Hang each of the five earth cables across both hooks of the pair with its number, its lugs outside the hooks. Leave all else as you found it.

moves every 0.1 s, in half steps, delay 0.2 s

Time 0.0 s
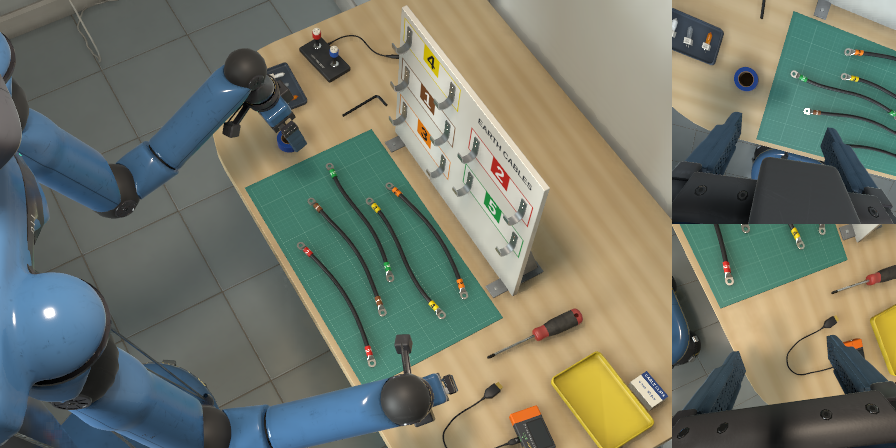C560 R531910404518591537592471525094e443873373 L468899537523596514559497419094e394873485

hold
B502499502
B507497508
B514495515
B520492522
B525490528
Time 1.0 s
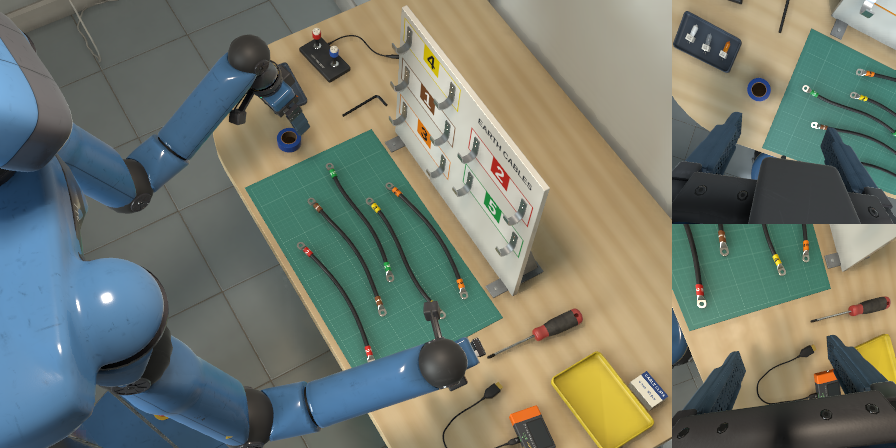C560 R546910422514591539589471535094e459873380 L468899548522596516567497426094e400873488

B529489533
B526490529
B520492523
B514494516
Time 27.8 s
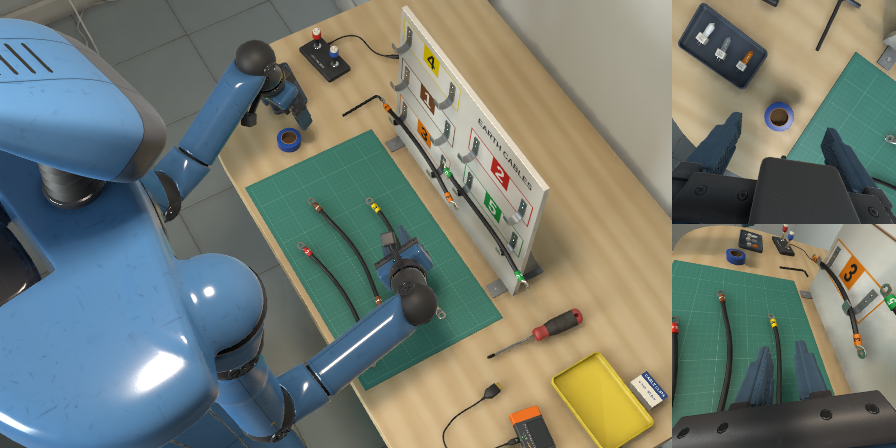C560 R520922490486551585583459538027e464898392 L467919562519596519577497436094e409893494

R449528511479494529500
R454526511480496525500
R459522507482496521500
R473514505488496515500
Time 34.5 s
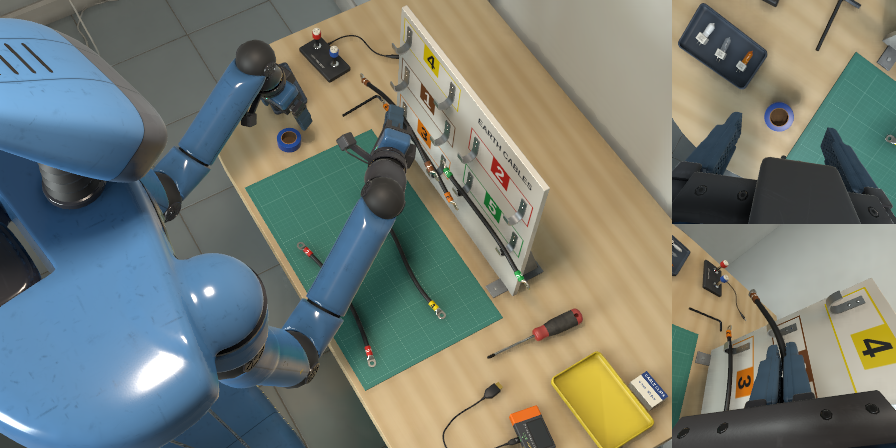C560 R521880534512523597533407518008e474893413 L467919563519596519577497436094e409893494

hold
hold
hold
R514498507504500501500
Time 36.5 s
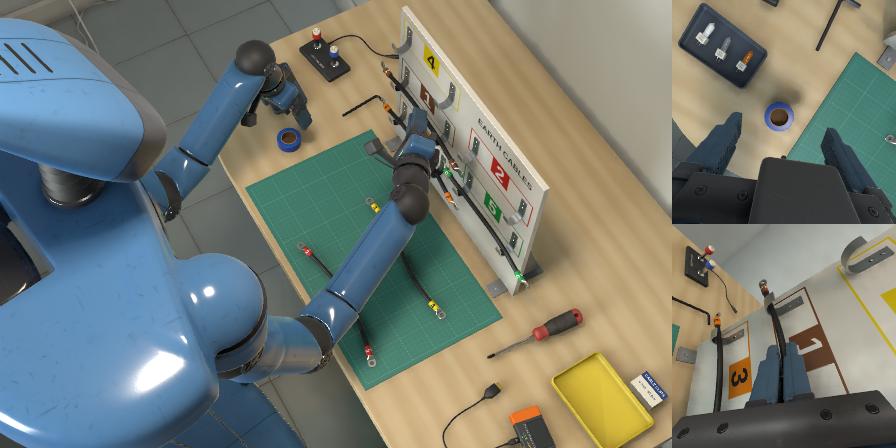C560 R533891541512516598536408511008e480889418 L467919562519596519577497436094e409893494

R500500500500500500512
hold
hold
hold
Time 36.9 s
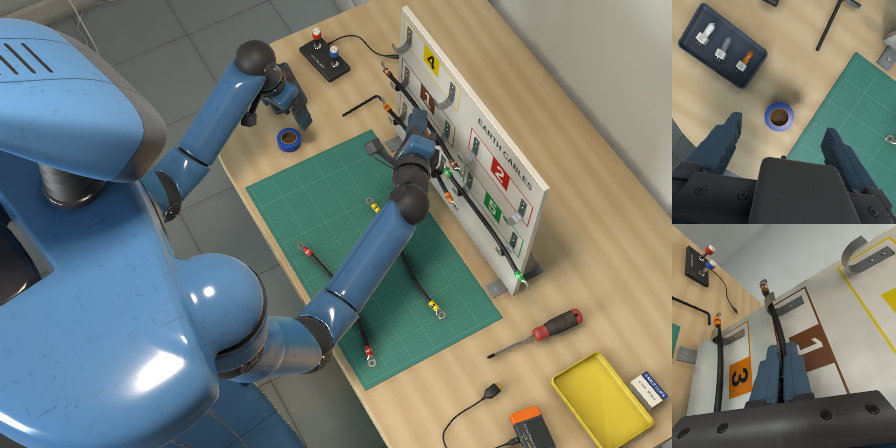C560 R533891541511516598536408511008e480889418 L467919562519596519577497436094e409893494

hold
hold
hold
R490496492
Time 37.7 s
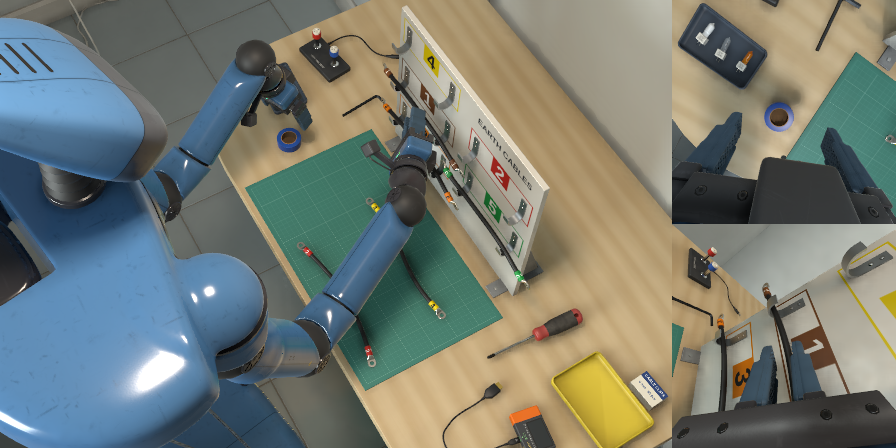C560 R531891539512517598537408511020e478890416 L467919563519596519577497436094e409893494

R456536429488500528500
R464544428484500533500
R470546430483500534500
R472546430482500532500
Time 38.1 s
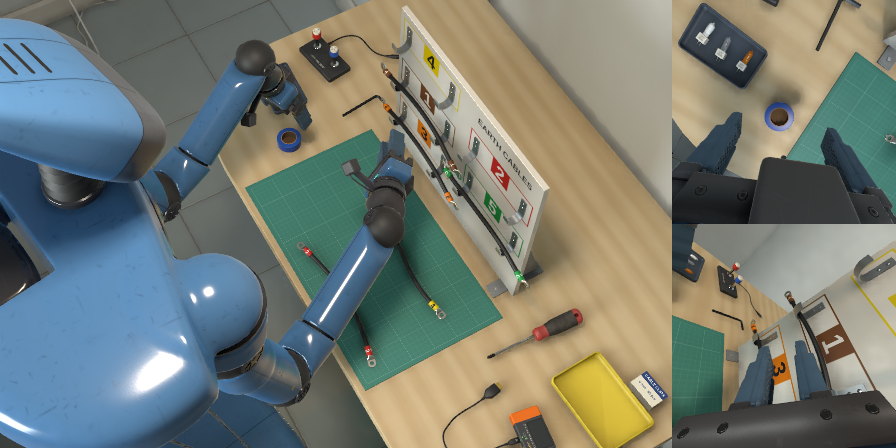C560 R519896526509524597550415517027e470896404 L467919562519596519577497436094e409893494

R472546430480498531500
R469546432480498531500
R469546432480498531500
R469546432478496530500
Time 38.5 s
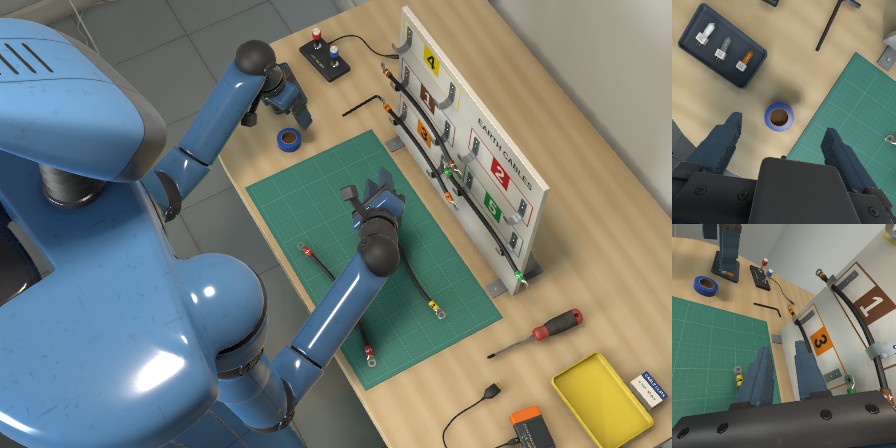C560 R513906510501538592569433527027e464898394 L467919563519596519577497436094e409893494

R472546430478496530500
R472546430478496530500
R471544432477496530500
R471544432475494529500
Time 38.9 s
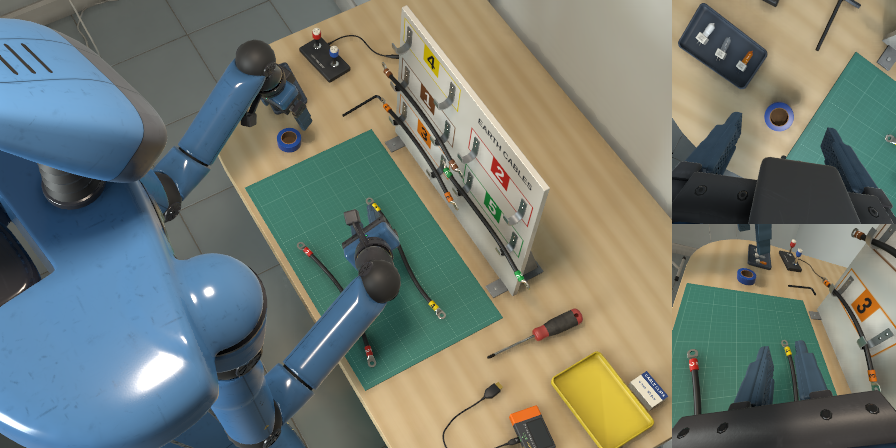C560 R506916495489551585581456537027e458898387 L467919562519596519577497436094e409893494

R471544432475494527500
R472544437478494526500
R476540442479494522500
R483528458483496517500
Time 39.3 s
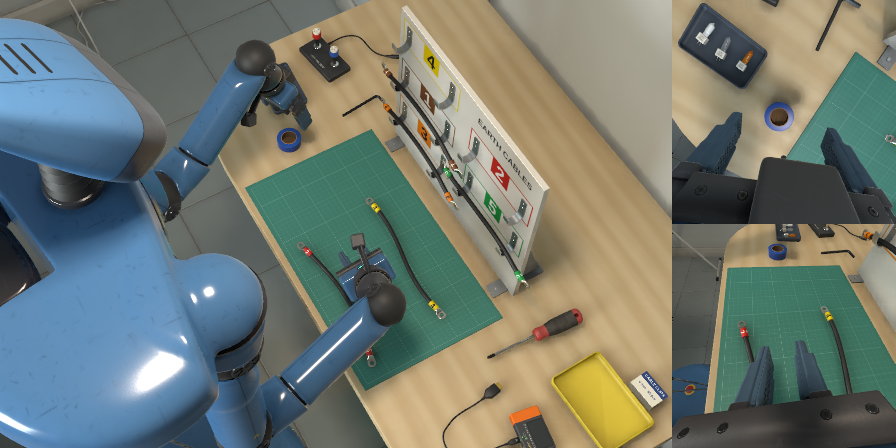C560 R499925480474561575587482546027e455898384 L467919562519596519577497436094e409893494

R488516474490496511500
R494508487
R499502497497500501500
R500500500
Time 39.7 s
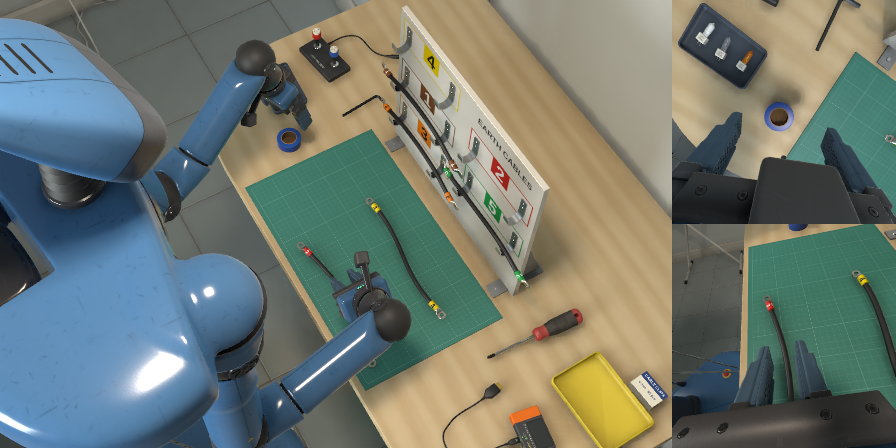C560 R495932470463565566587499550027e453898383 L467919562519596519577497436094e409893494

hold
hold
R501508496
R504516495
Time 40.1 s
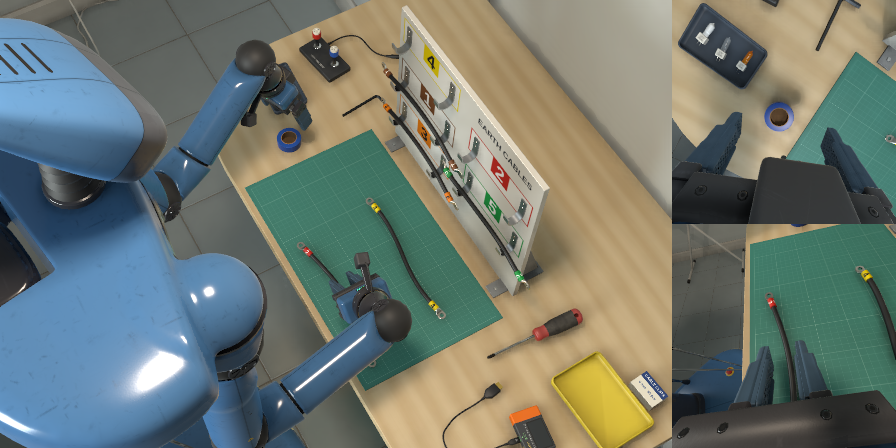C560 R495932470463566565587500550027e453898383 L467919562519596519577497436094e409893494

R505530493
R506542494
R503538497500502500500
R501526498
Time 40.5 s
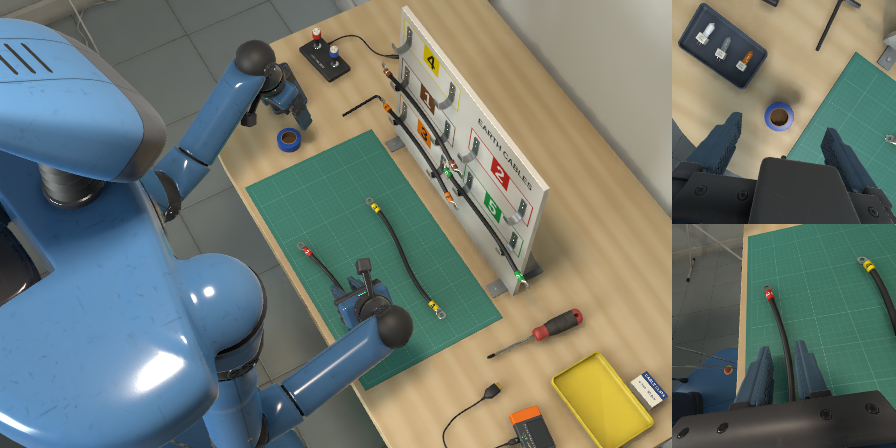C560 R496937469462566565587500550027e453898383 L467919562519596519577497436094e409893494

R500512500
hold
R500500500
R500500500500500500473
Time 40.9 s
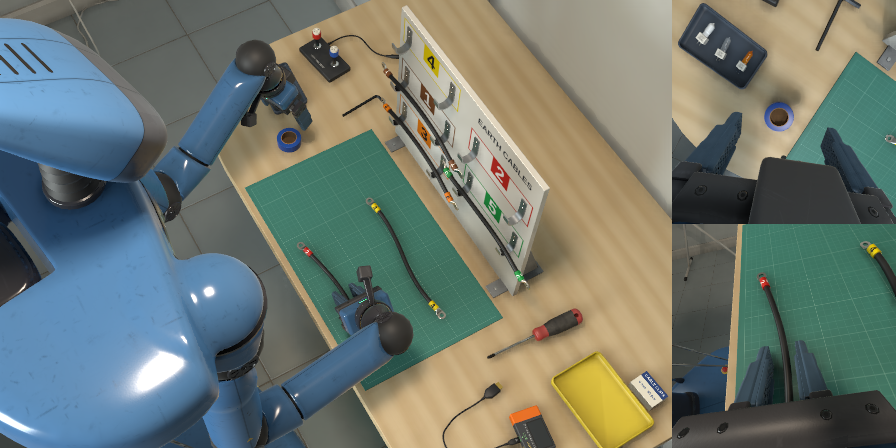C560 R496942469463566566587500549027e453898383 L467919562519596519577497436094e409893494

hold
hold
hold
hold
hold
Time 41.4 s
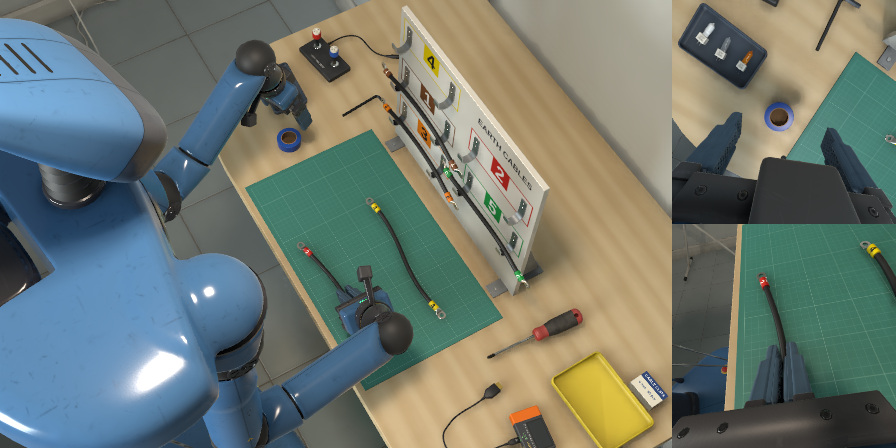C560 R496942469463566566587500549008e453898383 L467919562519596519577497436094e409893494

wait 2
R500486500501500498500
R500474500501500496500
R499462497506500489500
R501454498513500481500
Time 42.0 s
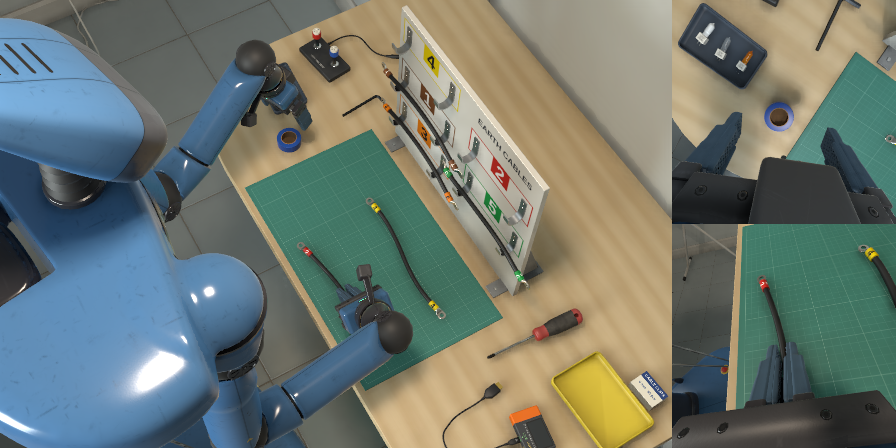C560 R496940469464566566587499549008e453898383 L467919562519596519577497436094e409893494

R511446504516500474500
R525440507517500470500
R539434510517500470500
R552428515517500470500
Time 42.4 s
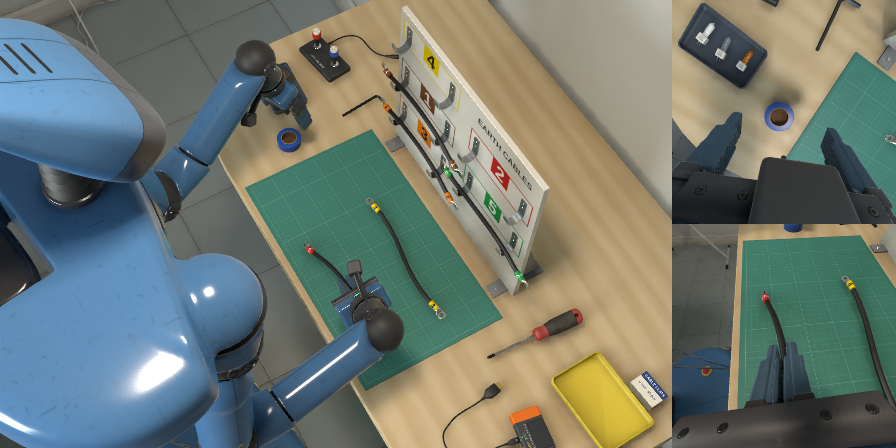C560 R498930469474565572586481548008e449898380 L467919562519596519577497436094e409893494

R560424517517500470500
R563422519517500470500
R563422519517500470500
R564422517517500470500
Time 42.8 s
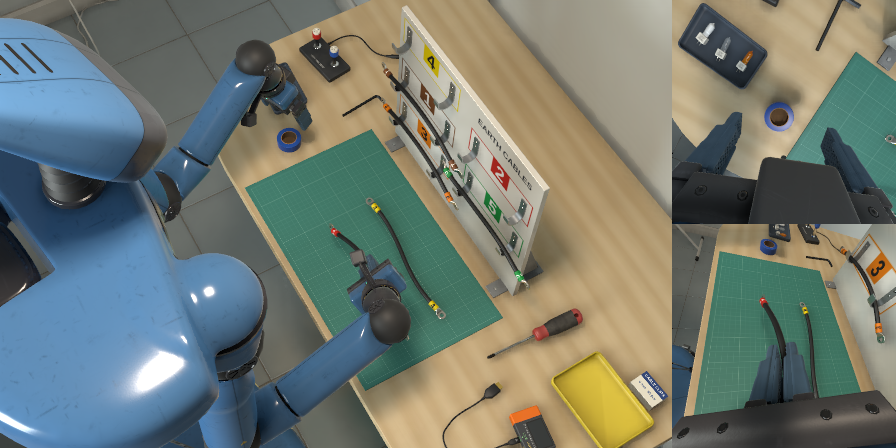C560 R510914472488559580578456544008e451898382 L467919563519596519577497436094e409893494

R566422517517500470500
R566420517517500470500
R564420517517500470500
R564422517516502472500
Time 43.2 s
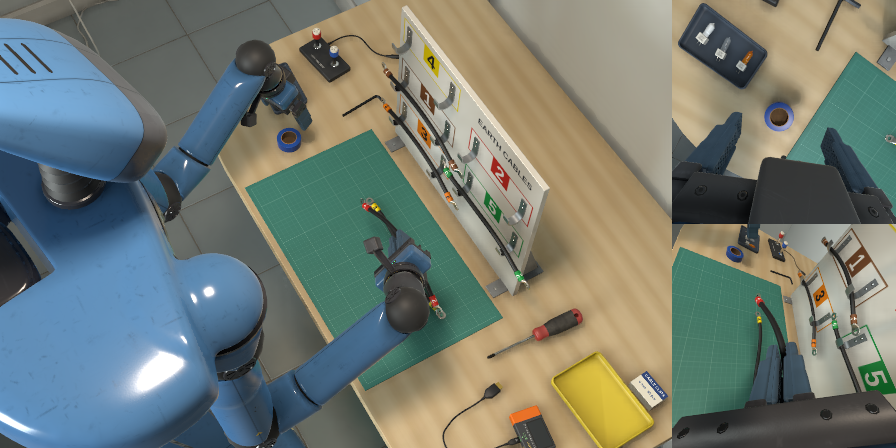C560 R524897476501550587565434537008e459898387 L467919562519596519577497436094e409893494

R564422517519502471500
R564422517519500471500
R560426517516500472500
R552434515513500475500
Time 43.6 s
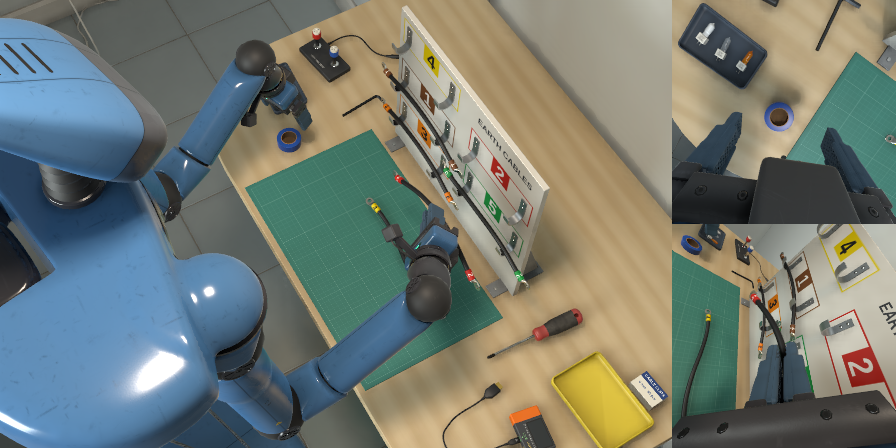C560 R539879480511536593548417527008e469897392 L467919562519596519577497436094e409893494

R537454509511502483500
R523470506506502489500
R510486502502500494500
R502494501
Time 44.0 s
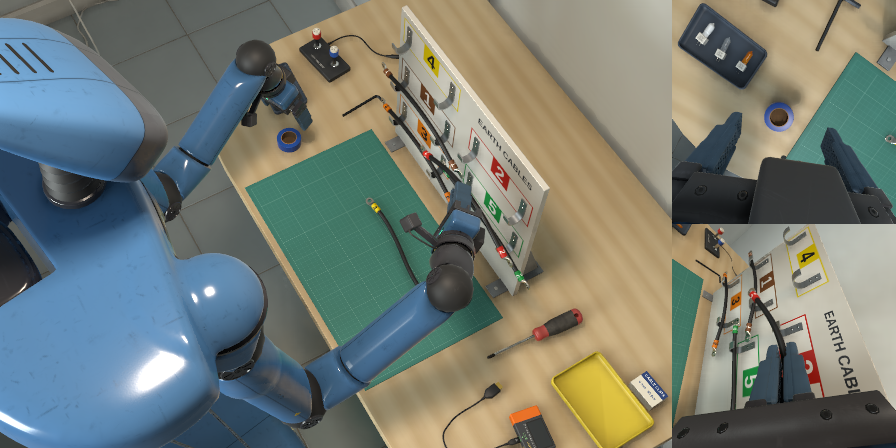C560 R549867483516526595534408519008e478895397 L467919563519596519577497436094e409893494

hold
hold
hold
hold
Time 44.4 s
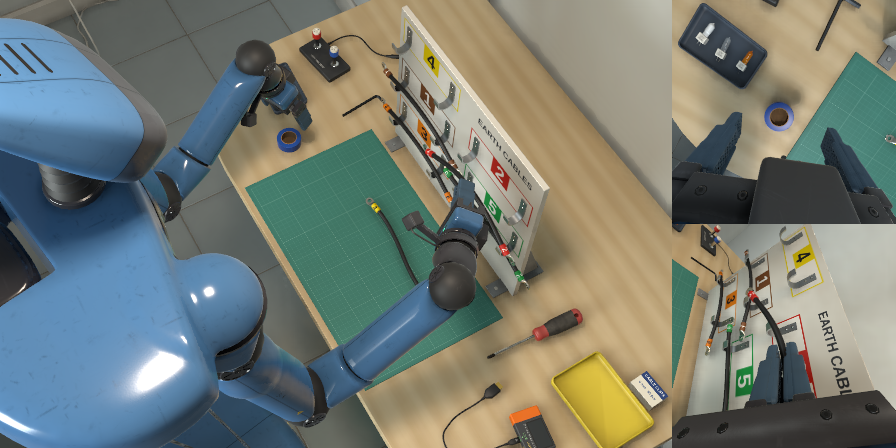C560 R550866483516525595533407519008e480895397 L467919562519596519577497436094e409893494

hold
hold
hold
hold
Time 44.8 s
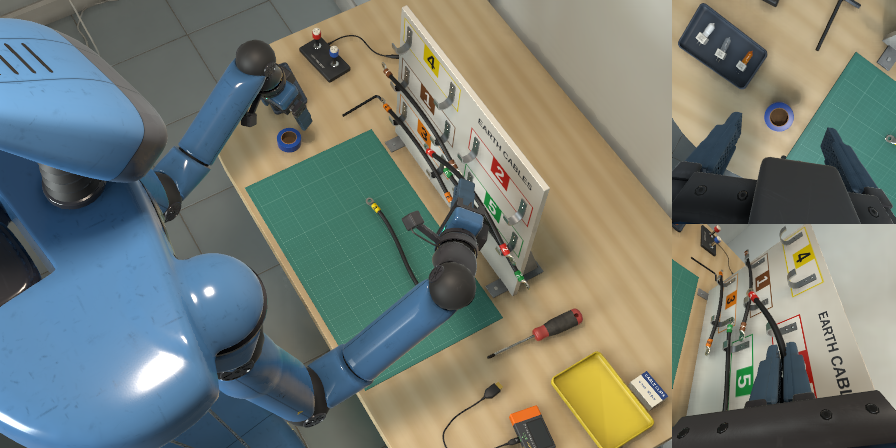C560 R550866483516525595533407519008e480895397 L467919562519596519577497436094e409893494

hold
hold
hold
hold
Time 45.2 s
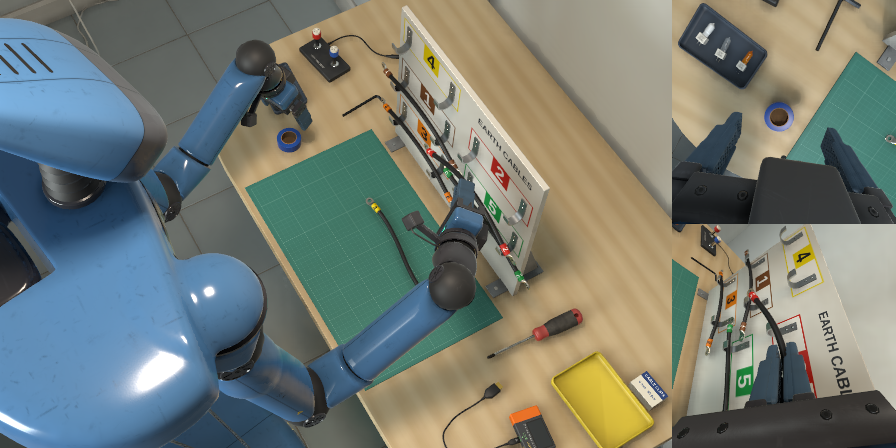C560 R550866483516525595533407519008e480895397 L467919562519596519577497436094e409893494

hold
R514498507504500501500
R529496515508502503500
R537494520509502505500
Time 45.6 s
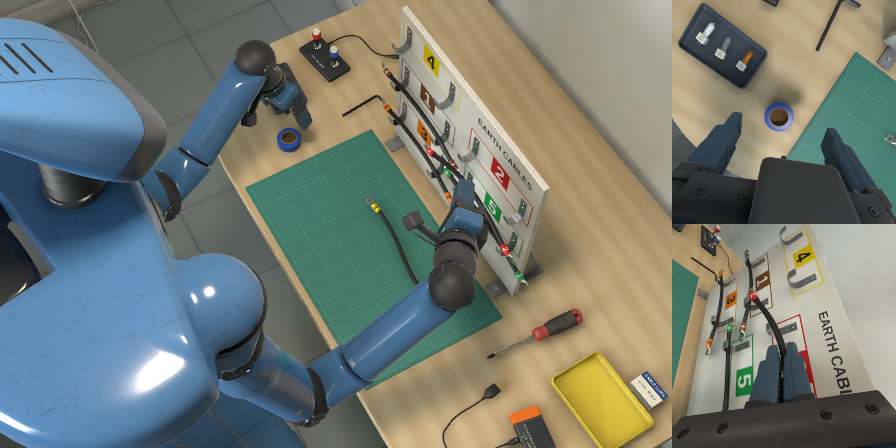C560 R550866483516525595533407519008e480895397 L467919562519596519577497436094e409893494

R539494522509502505500
R536498519
R529502515
R516512508
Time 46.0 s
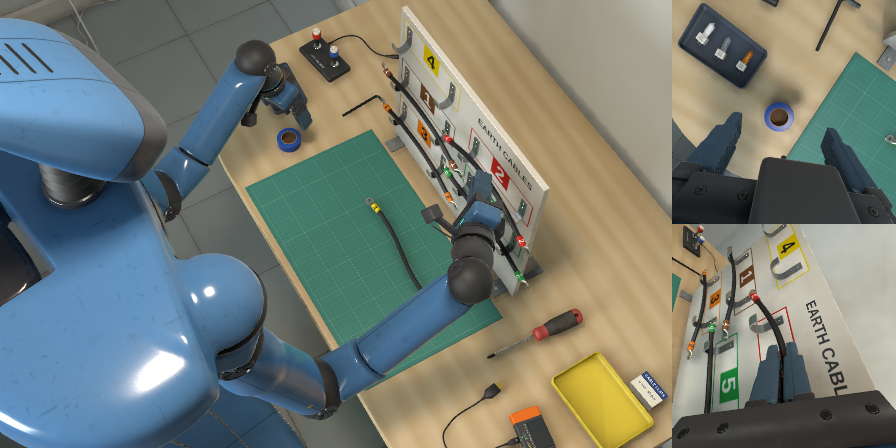C560 R558865488517520597536408513008e485893400 L467919563519596519577497436094e409893494

R507524505
R502536501
R500542500
R500538500
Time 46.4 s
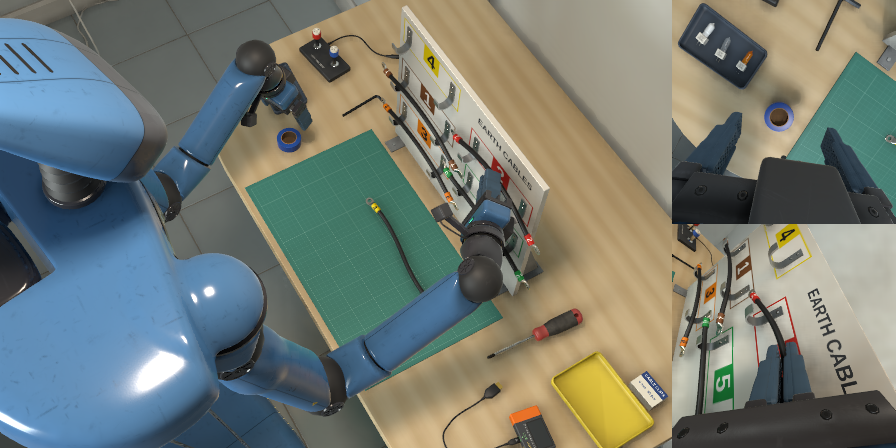C560 R562869489517520597536408513008e487892401 L467919562519596519577497436094e409893494

R498530499
R498518499
hold
hold
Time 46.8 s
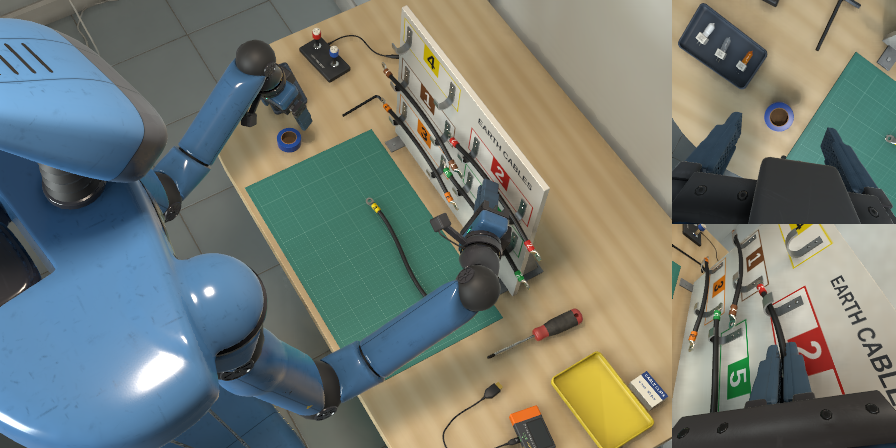C560 R561877489517520597536408513008e485893400 L467919562519596519577497436094e409893494

hold
hold
R500498500500500500512
hold
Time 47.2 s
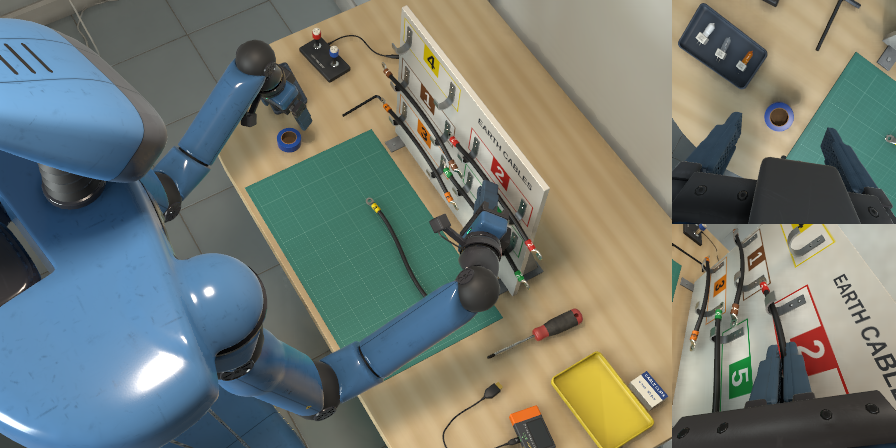C560 R562877489517520597536408513008e484893399 L467919562519596519577497436094e409893494

hold
hold
hold
hold
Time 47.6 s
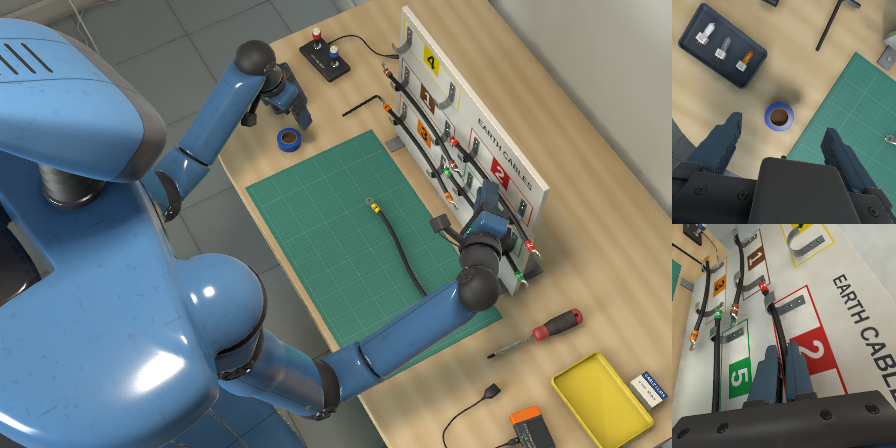C560 R562877489517520597536408513018e484893400 L467919562519596519577497436094e409893494

hold
R491498495
R479496488
R461504479498500506500
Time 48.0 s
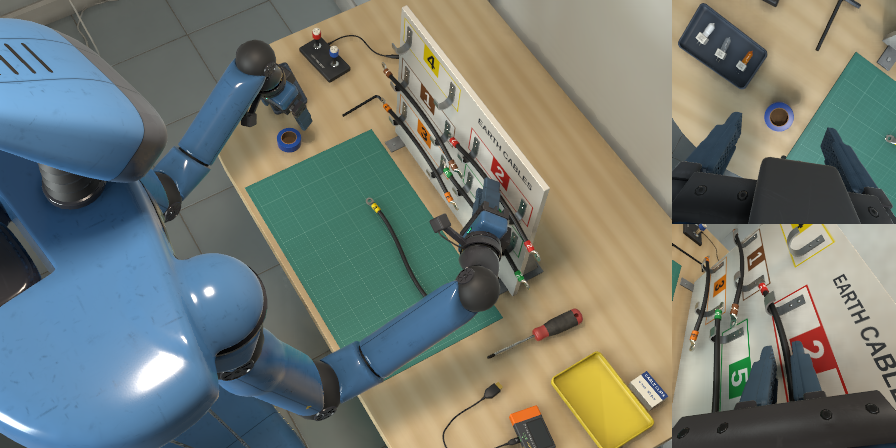C560 R561877489517520597536408513020e484893400 L467919562519596519577497436094e409893494

R443514475495502513507
R445532482493502521500
R456548493488502528500
R466558500486502533500 L500500500
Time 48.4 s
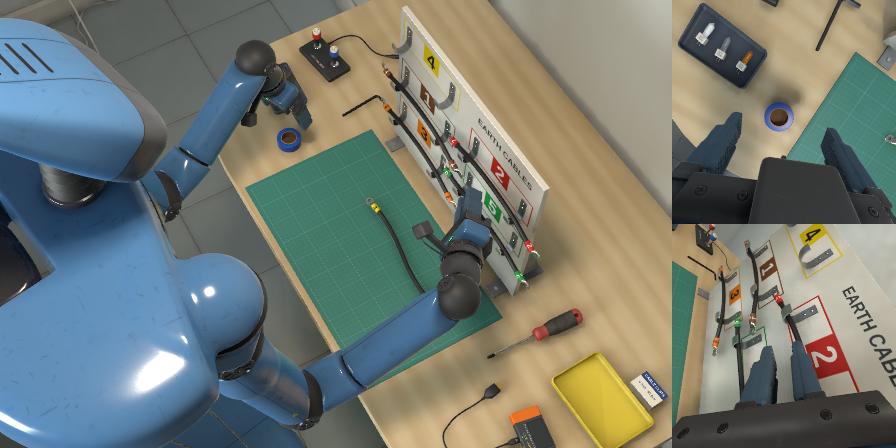C560 R552879485516523596542411514020e477895396 L467919562519596519577497436094e409893494

R473560505486502533500
R475560506486500533500
R473558503486500533500
R473558503484502533500
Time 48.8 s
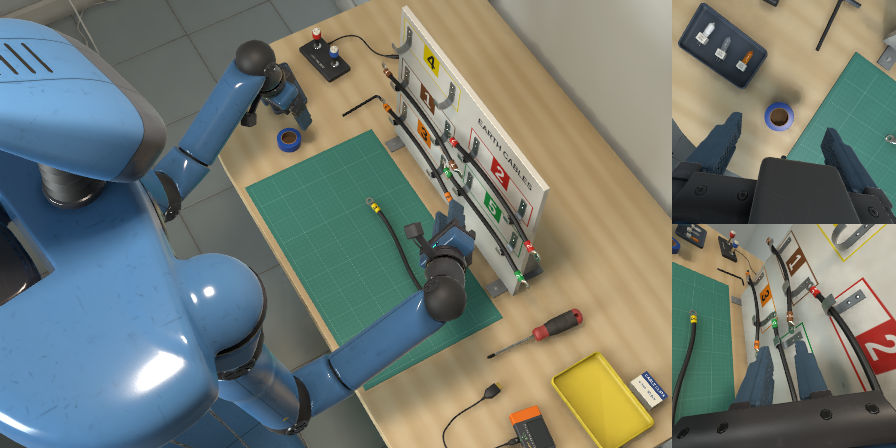C560 R544892485511536593563425522027e472897394 L467919562519596519577497436094e409893494

R473560505484502533500
R473558505484500533500
R475558504485500531500
R475560504485502531500
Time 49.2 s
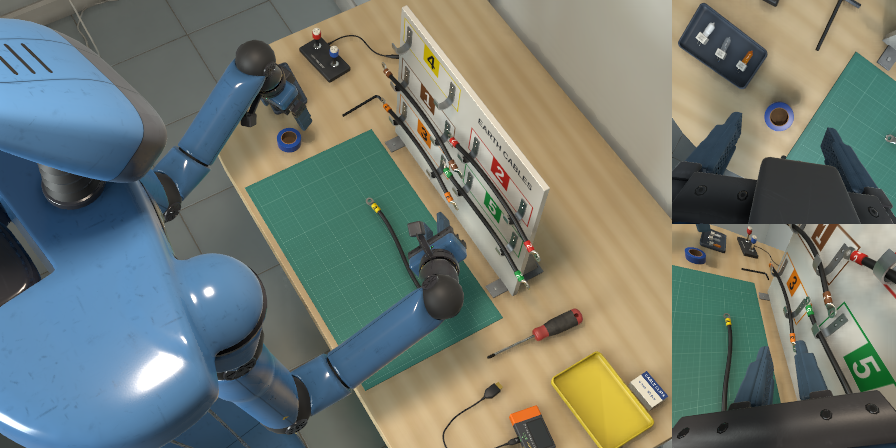C560 R538905486501548588580447529027e472897395 L467919562519596519577497436094e409893494

R473560503484500533500
R473558503484500533500
R473556503485500531500
R475554504485500529500
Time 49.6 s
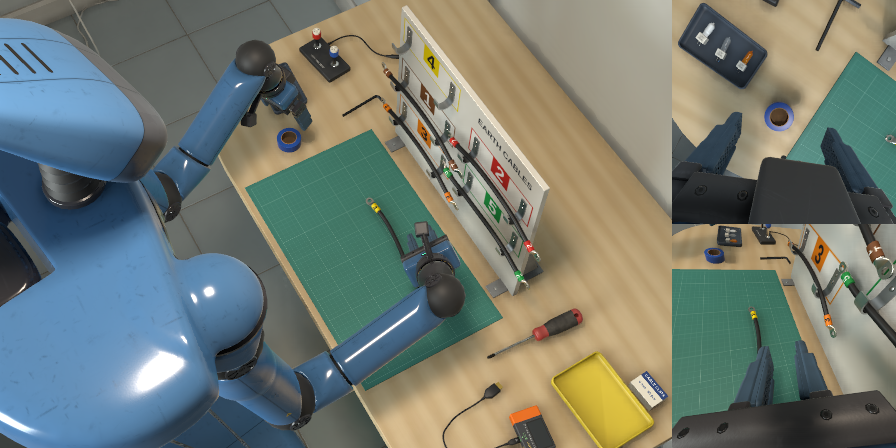C560 R533918487488557582590471533027e473896396 L467919562519596519577497436094e409893494

R477550505485500529500
R482538502488500521500
R489522500493500512500
R494510500
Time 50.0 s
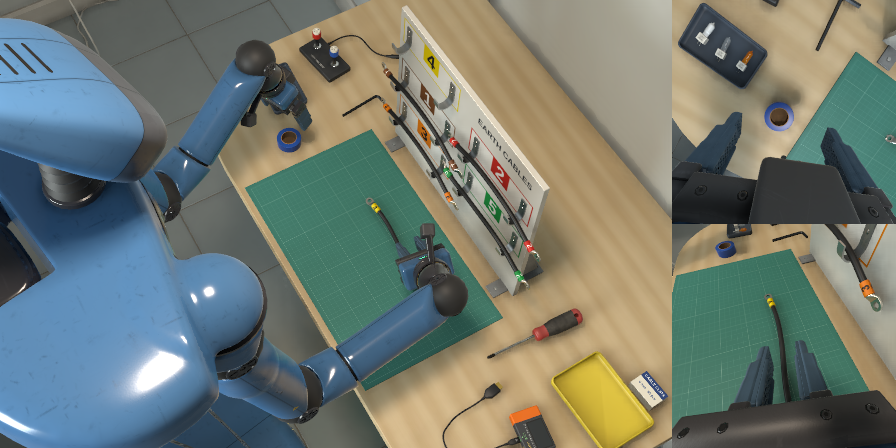C560 R528930488475561575594495535027e476895399 L467919562519596519577497436094e409893494

R498504499499500502500
hold
hold
R499506504
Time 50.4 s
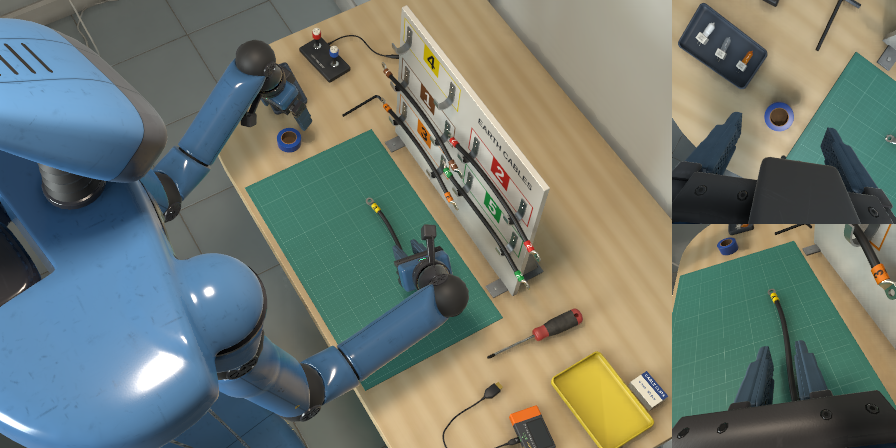C560 R526932488472561574594500535027e477895400 L467919562519596519577497436094e409893494

R497516508
R497532508
R497542508
R498536506
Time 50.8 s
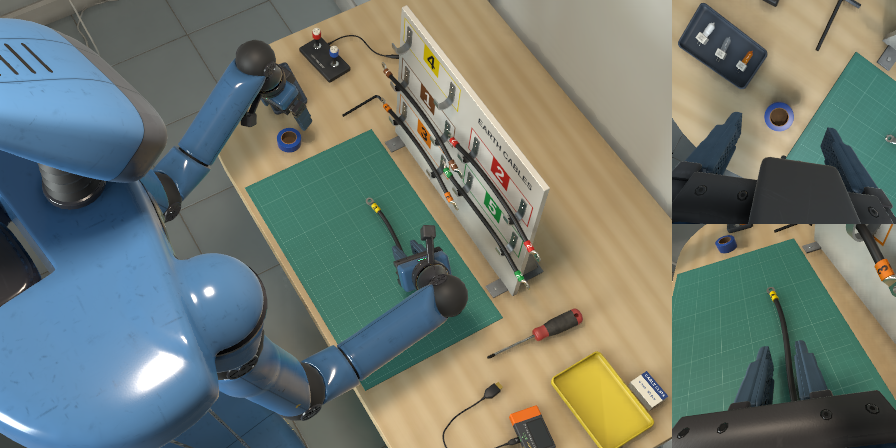C560 R526935489472561574594500535027e477895400 L467919562519596519577497436094e409893494

R499524502
R500512500
hold
hold
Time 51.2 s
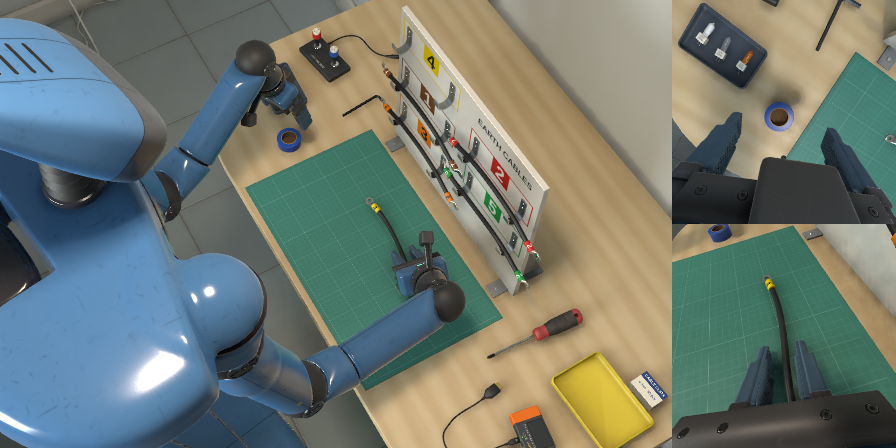C560 R526942490472561574594500535027e478895401 L467919562519596519577497436094e409893494

R501500498500500500473
hold
hold
hold
hold
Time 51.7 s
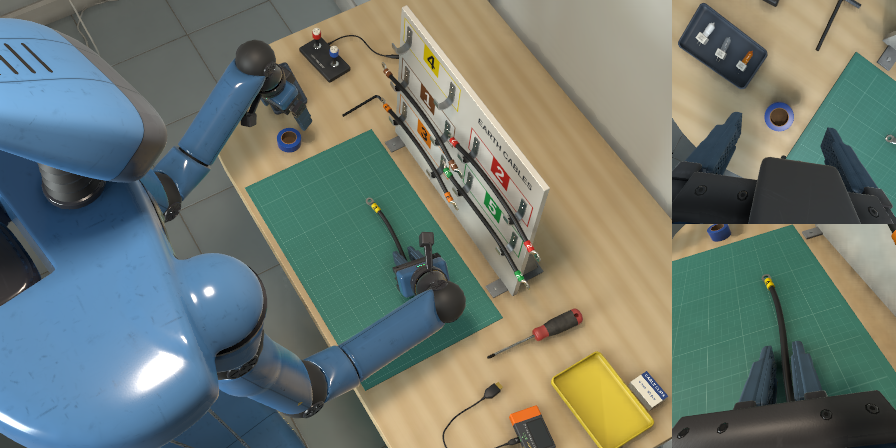C560 R526942490472561574594500535013e478895401 L467919562519596519577497436094e409893494

hold
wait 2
R500486500
R500472500501500496500
R499460502505500487500
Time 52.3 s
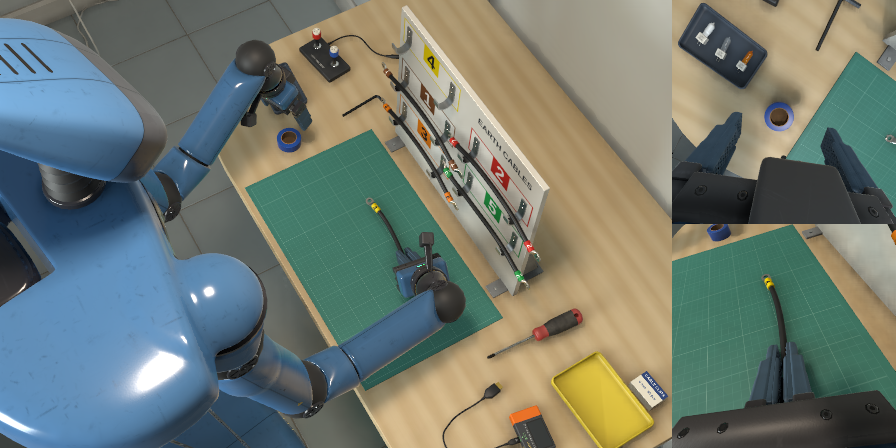C560 R526942490472561574594500535008e478895401 L467919562519596519577497436094e409893494

R499448502508500477500
R498436510511498470500
R497426520514498467500
R494418534513496469500
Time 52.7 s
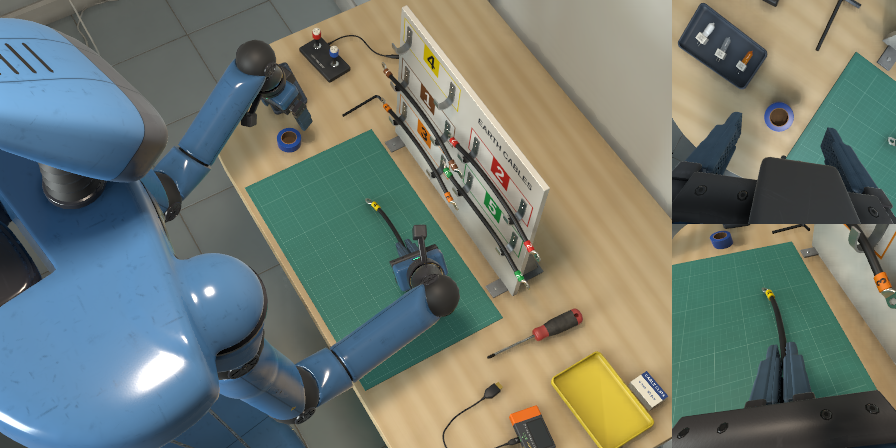C560 R526932490480562576593487535008e474896399 L467919562519596519577497436094e409893494

R494410545513496469500
R495408549513494469500
R494406551513494469500
R494406553515494471500
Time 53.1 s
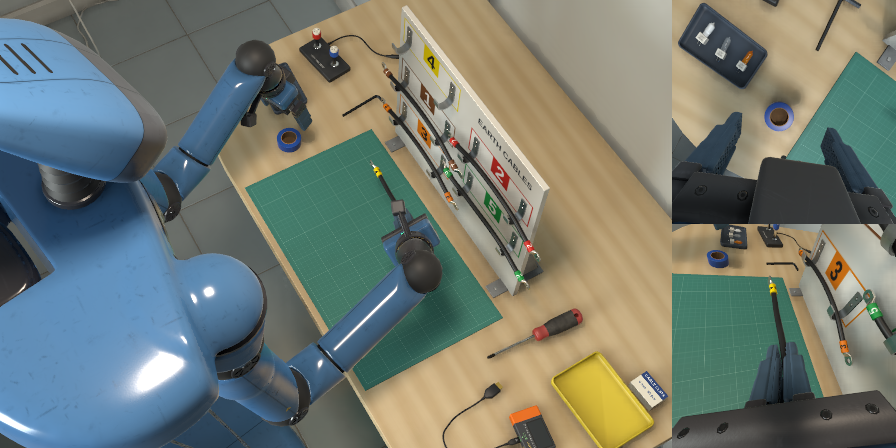C560 R525914499493557582585461535008e471896398 L467919562519596519577497436094e409893494

R494406553515496471500
R494406551515496469500
R494406551515494469500
R494406553515494469500
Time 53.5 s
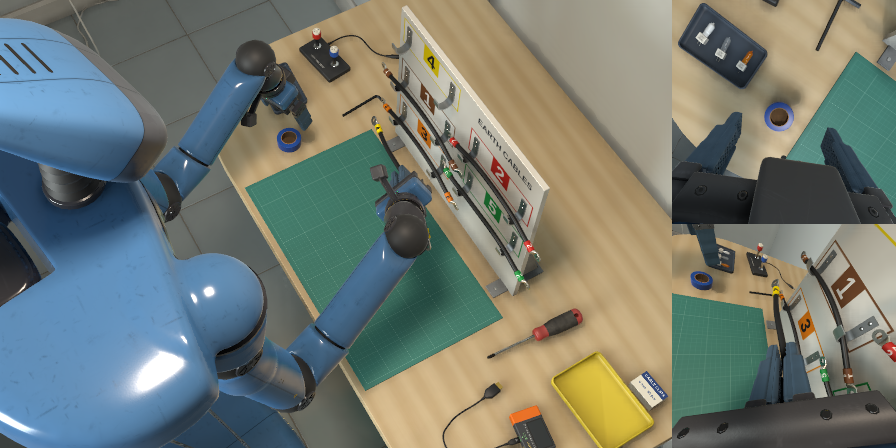C560 R524893510502549587572439533008e473895403 L467919562519596519577497436094e409893494

R494408553515494469500
R494406553515496469500
R492406552517496470500
R493412549516494472500
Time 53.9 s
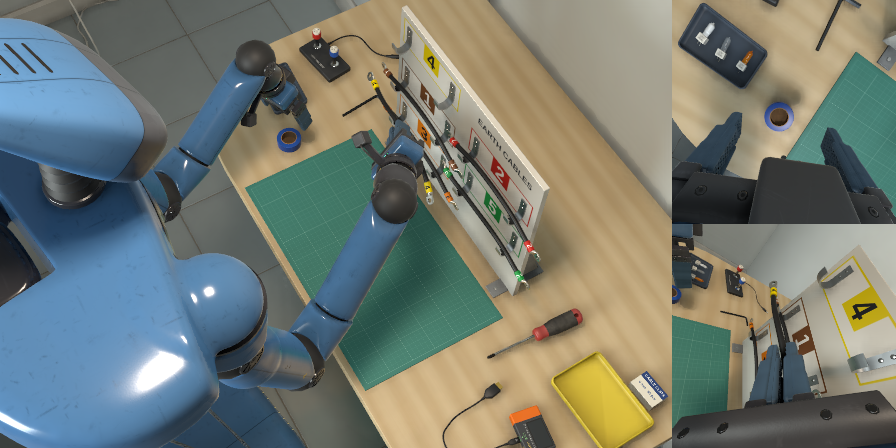C560 R523873522508538592554421528008e477892412 L467919562519596519577497436094e409893494

R493422542513494475500
R495442530511498483500
R498464518508498490500
R499484508
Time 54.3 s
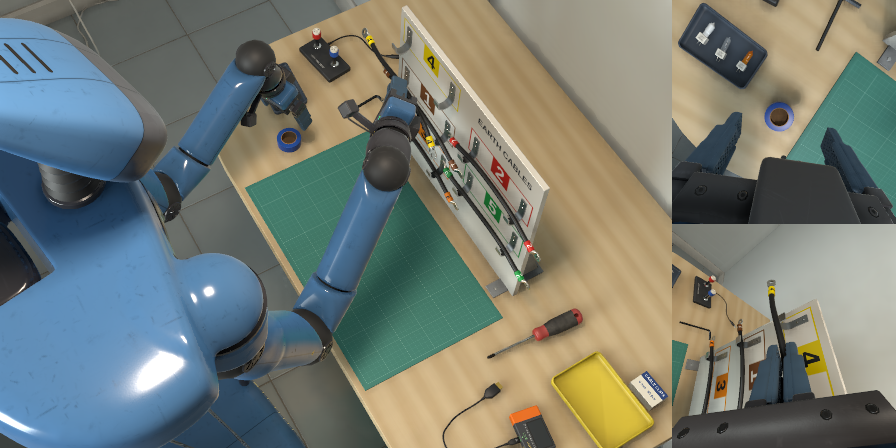C560 R521854532511526596536409520008e480888421 L467919562519596519577497436094e409893494

R499496502501500498500
hold
hold
hold
